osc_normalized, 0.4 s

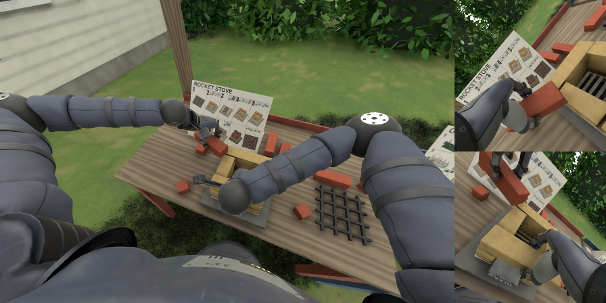R 347 20 954, -1 -1 -100, 99 -17 -1, 41, tips 15 18 124, 24 75 125, 6 75 125, -10 41 58, -22 41 52. L 502 163 1005, 0 0 -100, -87 49 1, 42, tips 14 -18 124, 24 -75 125, 6 -75 125, -10 -43 56, -22 -41 51. Base. Camera 125 16 1466, 59 12 -80, 21 -98 0

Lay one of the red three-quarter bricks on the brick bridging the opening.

[0.016, 0.018, 0.207, -0.001, -0.008, 0.014, 0.45, -0.006, -0.039, 0.026, 0.001, 0.024, 0.008, 0.003, 0.022, 0.009, 0.000, 0.006, -0.005, -0.002, 0.005, -0.012, 0.000, 0.000, 0.000, 0.000, 0.000, 0.000, 0.44, 0.000, 0.000, 0.000, 0.000, 0.000, 0.000, 0.000, 0.000, 0.000, 0.000, 0.000, 0.000, 0.000, 0.000, 0.000, 0.000, 0.000, 0.000]
